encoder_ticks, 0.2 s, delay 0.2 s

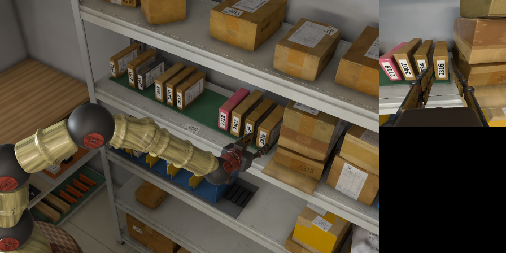R joints 38 14 45 75 -66 -40 45, 762 -373 460, 94 0 -34, 0 -100 -1, 52. Torso joints 398. Base. Camera -233 -797 1483, 61 43 -67, 58 -81 0
2485,2204,2556,2900,1294,1596,2564,52,398,0,0,2048

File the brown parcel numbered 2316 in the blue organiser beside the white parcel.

2476,2210,2557,2889,1312,1605,2554,52,398,0,0,2048
